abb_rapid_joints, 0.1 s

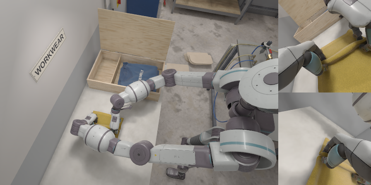R joints 64 19 -67 74 84 -64 -51, 684 96 873, 0 1 -100, -5 100 1, 7, tips 22 48 150, 30 75 153, 6 76 152. L joints 74 13 -58 27 96 -73 -85, 862 112 874, -1 -2 -100, -6 100 -2, 6, tips 23 -47 151, 30 -73 153, 6 -74 153. Torso joints 560. Base. Camera 459 533 2146, 10 -54 -84, -96 -28 6
T_ROB_R: MoveAbsJ [63.5,18.6,-66.6,74.1,83.8,-63.9,-50.8], vmax, fine, tool0;
T_ROB_R: g_MoveTo 7.1;
T_ROB_R: Set_thumb [22.0,47.9,150.1];
T_ROB_R: Set_index [29.9,74.8,152.8];
T_ROB_R: Set_middle [5.6,76.1,152.4];
T_ROB_L: MoveAbsJ [74.3,12.5,-58.4,27.1,95.7,-73.5,-85.2], vmax, fine, tool0;
T_ROB_L: g_MoveTo 5.8;
T_ROB_L: Set_thumb [22.7,-47.2,150.8];
T_ROB_L: Set_index [29.5,-73.1,153.4];
T_ROB_L: Set_middle [6.3,-73.9,152.7];
Set_torso [559.6];
Set_base [0.0,0.0,0.0];

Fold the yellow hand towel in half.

T_ROB_R: MoveAbsJ [63.4,18.6,-66.7,73.9,83.7,-63.8,-50.9], vmax, fine, tool0;
T_ROB_R: g_MoveTo 0.0;
T_ROB_R: Set_thumb [24.5,67.9,142.7];
T_ROB_R: Set_index [28.9,59.3,147.8];
T_ROB_R: Set_middle [5.9,69.1,149.7];
T_ROB_L: MoveAbsJ [74.5,12.0,-58.4,25.9,95.7,-73.4,-85.8], vmax, fine, tool0;
T_ROB_L: g_MoveTo 0.0;
T_ROB_L: Set_thumb [23.2,-57.3,147.8];
T_ROB_L: Set_index [29.6,-64.6,150.8];
T_ROB_L: Set_middle [6.3,-70.4,152.2];
Set_base [0.0,-0.1,0.0];
